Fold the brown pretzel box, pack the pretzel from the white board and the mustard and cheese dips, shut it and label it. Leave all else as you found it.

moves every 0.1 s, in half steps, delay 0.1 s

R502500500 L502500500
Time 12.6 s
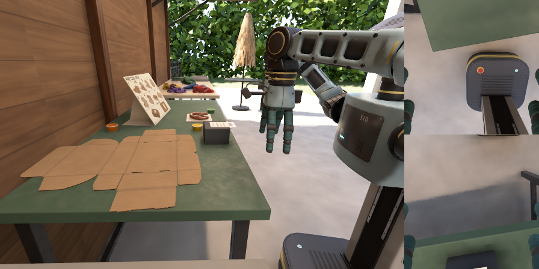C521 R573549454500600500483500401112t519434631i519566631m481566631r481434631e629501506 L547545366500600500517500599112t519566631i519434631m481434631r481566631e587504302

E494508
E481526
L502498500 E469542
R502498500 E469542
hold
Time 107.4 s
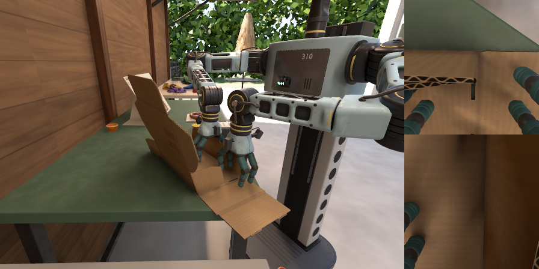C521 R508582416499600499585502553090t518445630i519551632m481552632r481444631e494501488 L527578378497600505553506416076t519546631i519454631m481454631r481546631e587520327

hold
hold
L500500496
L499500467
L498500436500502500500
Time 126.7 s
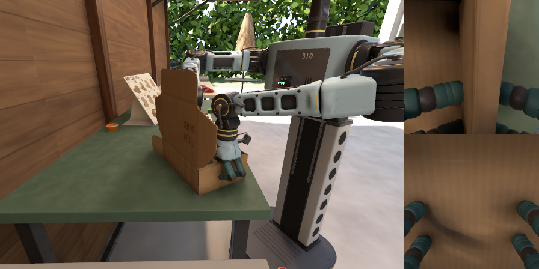C521 R492581407499600500551500414082t519451631i519549631m481549631r481451631e494500478 L517581371499600500552501414009t519514606i519489602m481489602r481514603e579509330

Lr500489494
Rt500500501
hold
hold
Rt499500500 L497522498t500496495i500506497m500507497r500491495
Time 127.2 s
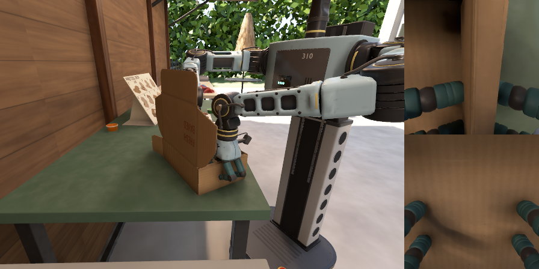C521 R492581407499600500551500414082t519451631i519549631m481548631r481451631e494499478 L517581371499600500552501414009t519514606i519489602m481489602r481513603e579509330

L496528500t500499498i500502500m500503500r500495499
L496536500t500501499i500499502m500500502r500498501
Rr500501500 L496544500t500502500i500497503m500498503r500500502
Ri500500501 L498542499t500502500i500496504m500497504r500501502
Rm500502500 L500532500t500502500m500497502r500501501
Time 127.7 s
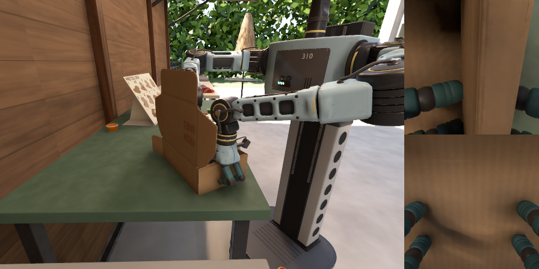C521 R492581407500600500551500414082t518451631i519549631m481548631r481451631e494499478 L516584371499600500552501414013t519516607i519487604m481487604r481515605e579511330

Rr500501500 L500532500t500502500i500497502m500497502r500501501
L500534500t500498500i500501501m500501501r500498501
Rt500501500 Li500501501m500501501
L501532498
L501520498499500497500
L501506498t500499500r500498500e497496501
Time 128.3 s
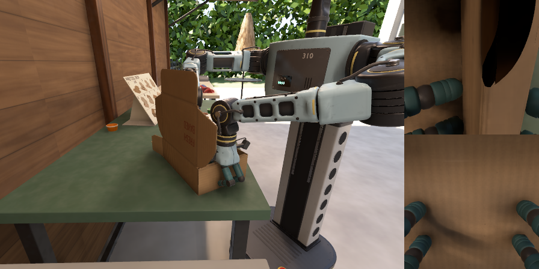C521 R492581407500600500551500414082t518451631i519549631m481549631r481451631e494500478 L516584371499600500552501414015t519517607i519486607m481486606r481516607e578512331

L501494498e499488497
L500484500
L500482500
Lt500499500m500501500r500497500
hold
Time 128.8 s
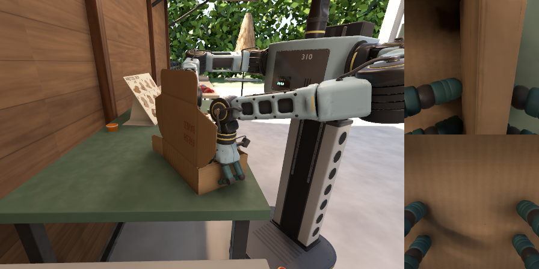C521 R492581407500600500551500414082t518451631i519549631m481549631r481451631e494500479 L516583371500600500552500414015t519516608i519486607m481486607r481516607e578510330

Li500501500
Rr500501501 Lt500499500m500502500
Lr500497498
Rt500501501 L499502502
L499508502
L498518503t500499500
Ri500500499 L498524503
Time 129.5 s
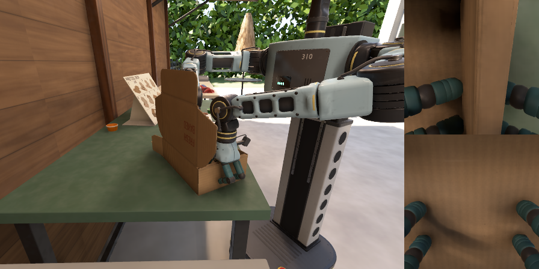C521 R492581407500600500551500414082t519451631i519549631m481549631r481451631e494500479 L517582371500600500552500414014t519516608i519486607m481487607r481515608e578509330

Rt500502500 L498530503
Ri500496500m500496500r500505500 L499532502
Rt500506500i500490501m500490501r500511501 L499534502
Rt500507500 L499536502r500498500
Rt500505501i500493501m500492501r500508501 L499538502
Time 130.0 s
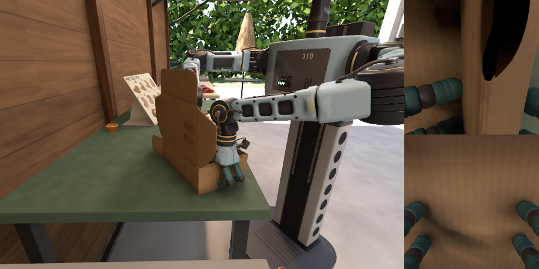C521 R492581407500600500551500414080t518451631i519548631m481548631r481452631e494500478 L516584371499600500552500414014t519516608i519486607m481487607r481515608e578511331

Rt500502500i500496500m500496500r500505500
Ri500498500m500498500r500503500 L502536501
Rt500499500i500499500m500499500r500502500 L502522501
Ri500500501m500500501r500501500 L502506501
L500492500
Ri500501500m500501500r500500501 L500484500
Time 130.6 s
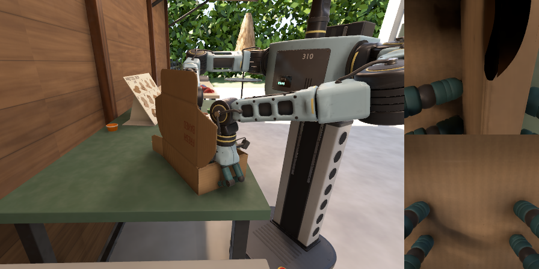C521 R493581407500600500551500414076t518454631i519546631m481546631r481453631e494500478 L516584371499600500551500414014t519516609i519486607m481487607r481516608e578511331

Ri500501500 L499482502
Rt500498500r500499500 Lt500498499
R498516503 Lr500497498
hold
hold
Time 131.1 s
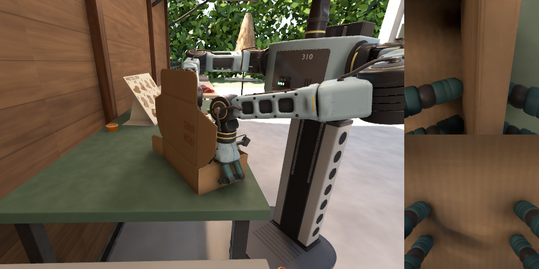C521 R493581407500600500552500414076t519454631i519546631m481546631r481453631e494500478 L516582371499600500551500414014t519516609i519486607m481487608r481516609e578510330

R498518503 L502500501502500501500t500497498i500503499m500503498r500495497
R498520503 L504500498503500502500t500493495i500509494m500509493r500489492
L504500498507500504500t500489491i500515488m500515487r500483486
L504498498509500505500t500488490i500516486m500517485r500482484
L503496499512500507500t500489493i500514490m500515489r500483487
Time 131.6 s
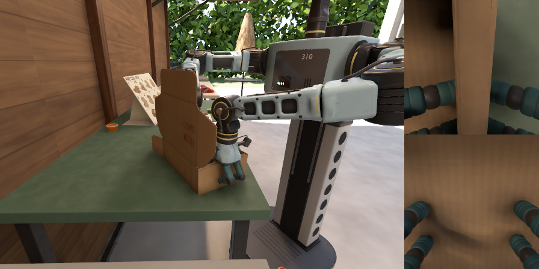C521 R492581407500600500552500414076t519454631i519546631m481546631r481453631e494500478 L517582371498600502551503414004t519511606i519491605m481491605r481511606e580510329

L501492498512500507500t500491495m500514491
L501492498514500508500i500513491m500514490
L501492498514500508500i500513489m500514488
L501492498514500508500i500514488m500515487
L501492498513500510500
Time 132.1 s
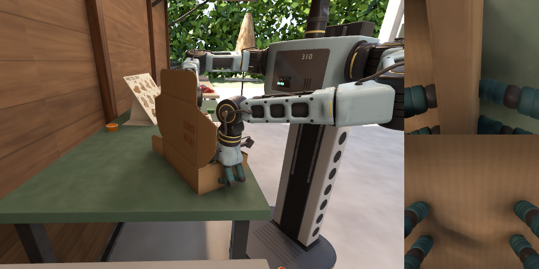C521 R492581407500600500552500414076t519454631i519546631m481546631r481453631e494500478 L517582371493599511551513415003t519510607i519491607m481491607r481510607e583511326

L501492498509500508500
L501492498
L501492498503500502500i500515486m500516485
hold
hold
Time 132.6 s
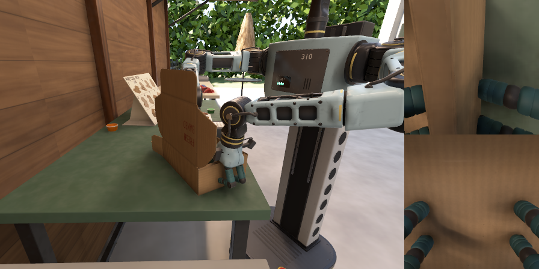C521 R492581407500600500552500414076t519454631i519546631m481546631r481453631e494500478 L517582371490598516551519416004t519510607i519491607m481491607r481510607e586512325

hold
L501500498493500496500t500494496i500512489m500512488r500488490
L501506498483500490500t500497498i500509492m500510491r500491493e472486516
L501512498476500486500t500498499i500507494m500508493r500493495
L500518500472500484500t500499500i500505495m500506494r500495496
L500524500479500488500t500500501i500504497m500505496r500496497
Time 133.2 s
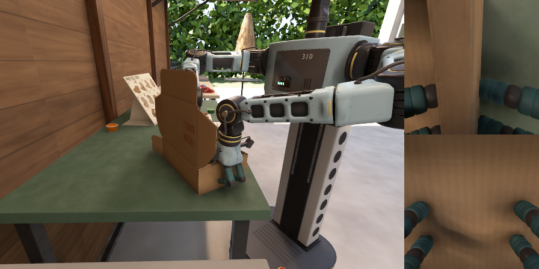C521 R492581407500600500552500414076t519454631i519546631m481546631r481453631e494500478 L517582371495600508551509415004t519511607i519491606m481491607r481511607e583511327

L500530500i500503499m500504498r500496498
L500534500i500501500m500502499r500497499
L501536498t500499500m500502500
L500530500t500498498i500501500m500501500
L500532500m500501501
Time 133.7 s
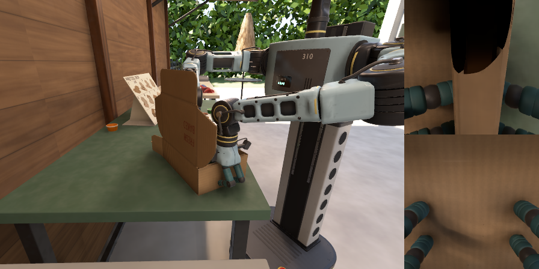C521 R492581407500600500552500414076t519454631i519546631m481546631r481453631e494500478 L517585371499600500552501414006t519512608i519491606m481491605r481512606e579511330

L500532500t500499499
Li500501501r500497500
hold
hold
Li500501500
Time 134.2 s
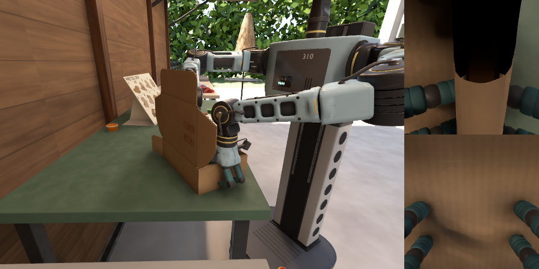C521 R492581407500600500552500414076t519454631i519546631m481546631r481453631e494500478 L517585371499600500552501414006t519512607i519490607m481490606r481512607e579511330

hold
R498518503 Lt500498499i500502499m500502499r500496498
R503490506 L500528500t500494497i500507495m500508495r500490494
R509452512t500500501r500500501 L500522500t500490493i500513489m500513489r500485488
R503414530497500498500t500501500i500499500m500499500r500501500e500454551 L500518500t500489492i500514488m500515488r500483487
R492384553492500498500 L500512500m500514488r500484486
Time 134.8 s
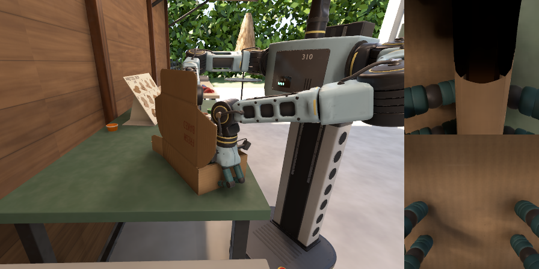C521 R493578408500600500551500414078t518453631i519547631m481547631r481453631e494499479 L517585371499600500552501414004t519511607i519492606m481492606r481511607e579511330

R473378582489500496500
R458384603487500495500
R438420610486500492500 L500512500
R420468609486500492500
R407508603484500491500e534518596
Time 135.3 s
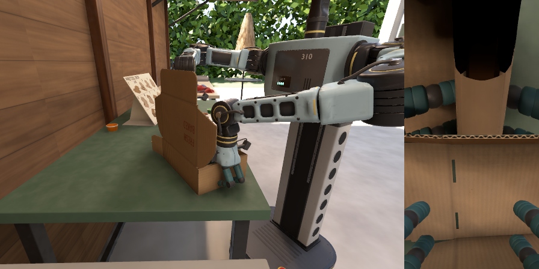C521 R486557424503600491551491415075t518454631i519546631m481546631r481454631e497491501 L517585371499600500552501414003t519511607i519492606m481492606r481511607e579511330

R401530602483500493500
R398538600484500495500
R398540600484500495500
R395538589486500496500
R391538575487500495500
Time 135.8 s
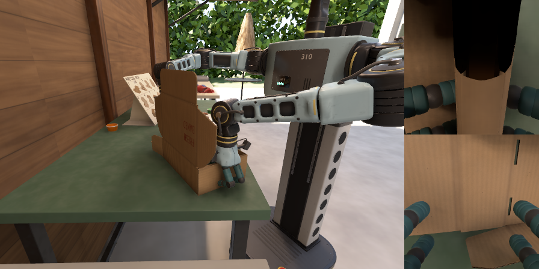C521 R466563444509598480551478417075t518454631i519546631m481546631r481454631e503496517 L517585371499600500552501414003t519511607i519492606m481492606r481511607e579511330

R388534537490500497500
R386528496e460510421
R388522462
R391518441
R418520427
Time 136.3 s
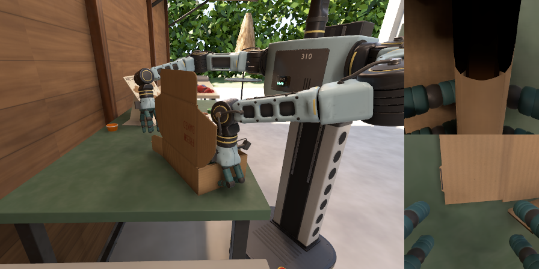C521 R444569448512596475550472418075t518454631i519546631m481546631r481454631e499499508 L517585371499600500552501414003t519511607i519492606m481492606r481511607e579511330

R450526415
R490530413
R521530417
R543524446
R557514482e505490547
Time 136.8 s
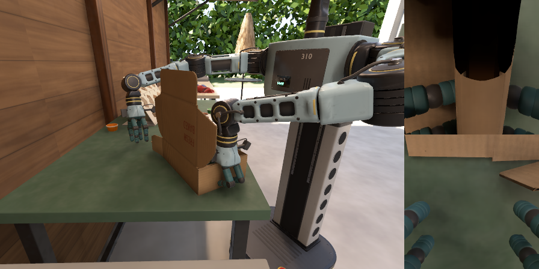C521 R439575432511596475550473418075t518454631i519546631m481546631r481454631e495505487 L517585371499600500552501414003t519511607i519492606m481492606r481511607e579511330

R562506517e510480575
R563502539
R564500544
R565500543
R551498532
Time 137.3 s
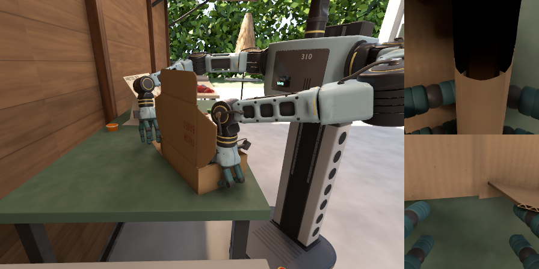C521 R449575437510596475550474418075t518454631i519546631m481546631r481454631e496502500 L517585371499600500552501414003t519511607i519492606m481492606r481511607e579511330

hold
R517500507
hold
hold
hold
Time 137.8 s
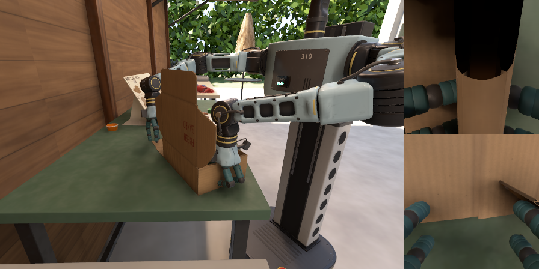C521 R455575440510596475550473418075t518454631i519546631m481546631r481454631e499501508 L517585371499600500551501414003t519511607i519492606m481492606r481511607e579511330

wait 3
R498500499
Ri500501501
hold
R501500498
hold
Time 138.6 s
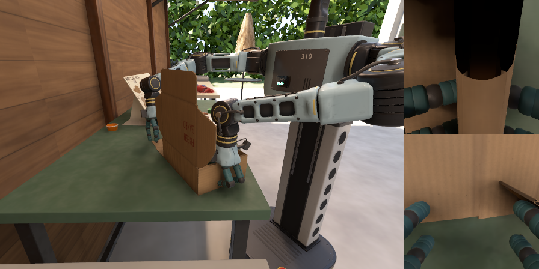C521 R454575440511596475550473418075t518454631i519546632m481546631r481454631e499501507 L517585371499600500551501414003t519511607i519492606m481492606r481511607e579511330

hold
R525500501501502505500
R548502500503502511500
R568500495503502515500i500501499
R574500485506502517500
R573500471508502518500e506484510 Le498506503
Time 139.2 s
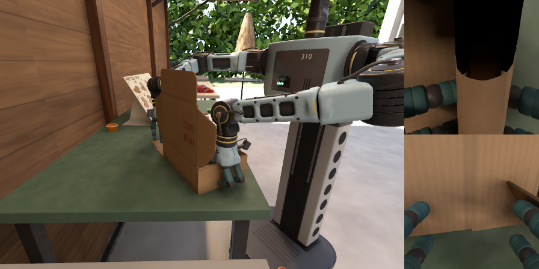C521 R463575439503597477551478417075t518454631i519545631m481546631r481454631e501500513 L517585371499600500551501414003t519511607i519492606m481492606r481511607e579511330

R568502459512502519500
R561504450518500517500
R554508443523500516500
R540508435519500511500
R525508429514500508500
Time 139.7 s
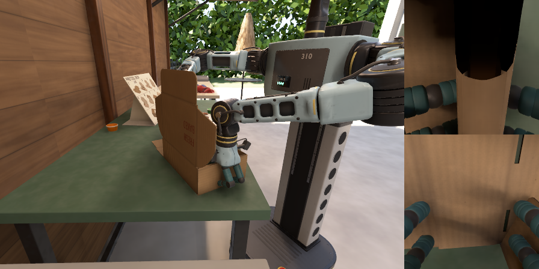C521 R473576432492599487552492415076t518454631i519546631m481545631r481454631e499497509 L517585371499600500551500414003t519511607i519492606m481492606r481511607e579511330

R511506434i500499500
R502504445503500502500
R498502464m500501500
Rm500502501
hold
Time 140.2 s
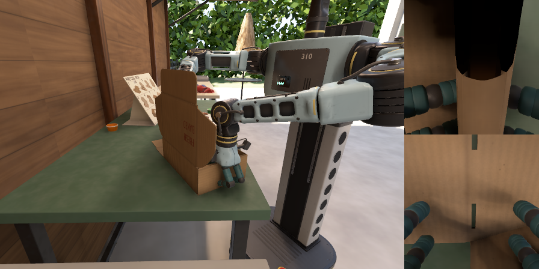C521 R475577421490599491552498415075t518454631i519546631m481545631r481454631e495498496 L517585371499600500551501414003t519511607i519492606m481492606r481511607e579511330

hold
hold
R500500504
R502498529
R501496558497500498500e513492556 Le499504502
R489492575490500494500m500500499
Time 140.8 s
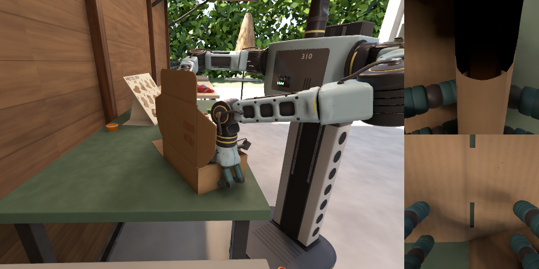C521 R475577422490599491552498415075t518454631i519546631m481546632r481454631e496498497 L517585371499600500551501414003t519511607i519492606m481492606r481511607e579511330

R479488580484500491500
R483476580486500492500
R495462580
R508452581
R513450577m500499500
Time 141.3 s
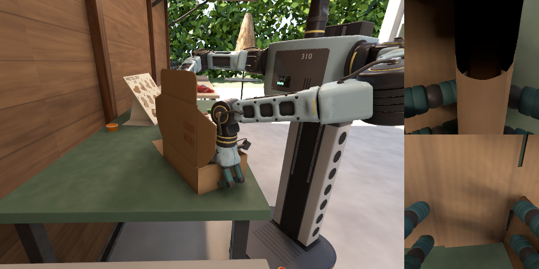C521 R473573438494598483552489415075t518454631i519546631m481546631r481454631e503497518 L517585371499600500551501414003t519511607i519492606m481492606r481511607e579511330

R510462554
R508478530
hold
hold
hold
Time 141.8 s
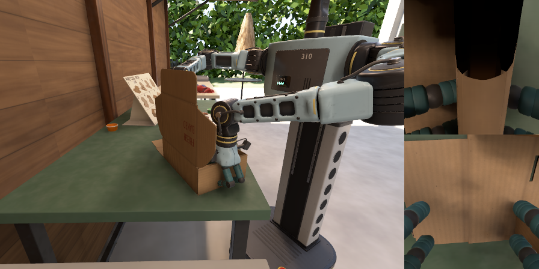C521 R474567447494598483552488415075t518454631i519546631m481546631r481454631e508497524 L517585371499600500551501414003t519511607i519492606m481492606r481511607e579511330

R500500500
R500494500
R497466505 L501508498
R498434508 L500504493
R508414510503502499500 L493502461500504500500
R527410504505506499500 L483502425500508500500
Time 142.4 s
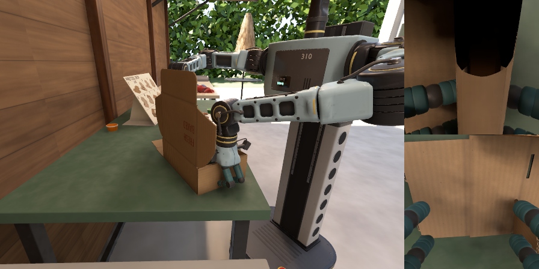C521 R474561448494598483552488415075t518454631i519546631m481546631r481454631e509496525 L517585371499600500551501414003t519511607i519492606m481492606r481511607e579511330

R558428497508512498500 L478502395500510500500
R584448491510516494500 L477502380500512500500
R602464488513520494500e497482494 L476502375500516500500
R609472487514522492500e493478489 L474502374500520500500
R610474486514522492500 L474502385500526500500
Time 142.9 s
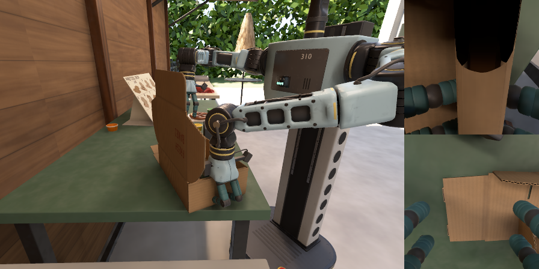C521 R486549447495599489543492410075t518454631i519546631m481546631r481454631e510494527 L512585351499600500544500410003t519511607i519492606m481492606r481511607e582510327

R612476487514522492500 L477502401500530500500
R612476487514522492500 L481502422500532500500
R608478486514520492500 L484502440498534499500
R579484491511516493500 L486502457497534501500
L489502468497534501500
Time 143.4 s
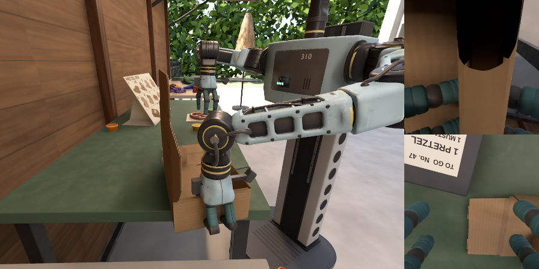C521 R507544445498600498529499404075t518454631i519546631m481546631r481454631e508489523 L507585334500600501524501403003t519511607i519492606m481492606r481511607e582511327

L491502476500534500500
R509500501 L492502482500534500500
L494502490500536500500
L499500495497536501500
L503500502497536501500e495494501
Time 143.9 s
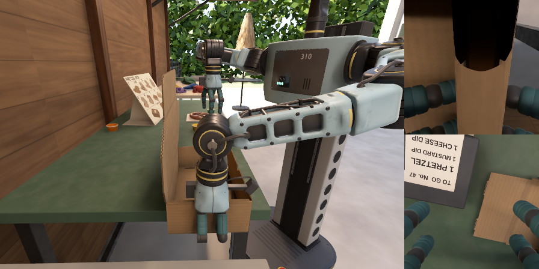C521 R511544445500600501526501404075t518454631i519546631m481546631r481454631e506488521 L505585329499600501501501400003t519511607i519492607m481492606r481511607e580511329

L505500507498536499500
L509502512498536499500
L510502515500536500500i500514486
L511502518500536500500
L511502520500534500500
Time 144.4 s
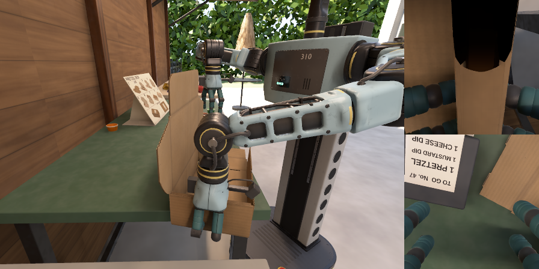C521 R511544445500600501526501404075t518454631i519546631m481546631r481454631e506488521 L506585331499600500477500403003t519511607i519492607m481492606r481511607e580510328

L510502515498524499500
hold
hold
L503502502
L503502502500502500500
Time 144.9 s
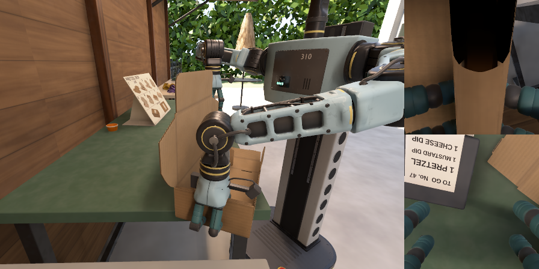C521 R511544445500600501526501404075t518454631i519546631m481546631r481454631e506488521 L507585333499600500465500406003t519511607i519492607m481492606r481511607e581510328

hold
hold
hold
hold
L503502499 B499501498
B499502496
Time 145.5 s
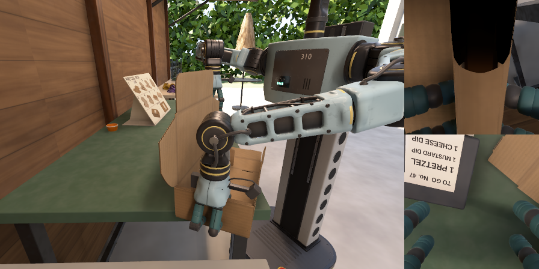C521 R511544445500600501526501404075t518454631i519546631m481546631r481454631e506488521 L507585333499600500464500407003t519511607i519492607m481492606r481511607e581510328

L504502498500498500500 B498503495
L505502496 B498504495
L505502496498496499500 B498505493
L506502494498496499500 B497506492
L506502494500494500500 B497507491
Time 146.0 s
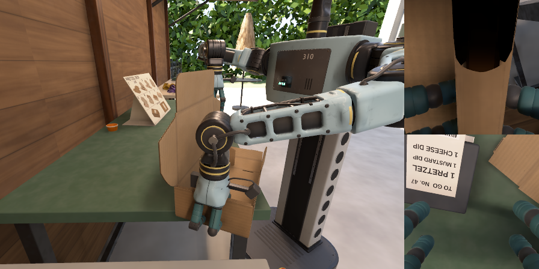C521 R513544446500600501524501403075t518454631i519546631m481546631r481454631e509488521 L507585333499600500463500407003t519511607i519492607m481492606r481511607e581510327

L507502492500494500500 B496507489
L507502492500494500500 B496508488
L506502492498494499500 B496509487
L506502492498492499500 B496510486
L505502489500492500500 B495510485
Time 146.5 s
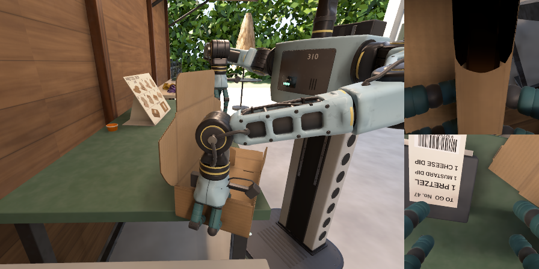C521 R518544447500600501520501402075t518454631i519546631m481546631r481454631e517488523 L507585334499600500463500407003t519511607i519492607m481492606r481511607e581510325

L505502489500492500500 B494511485
L506502487500490500500 B494511484
L508502488498490499500 B494512482
L508502488498490499500 B494513481
L507502488500490500500 B494513481
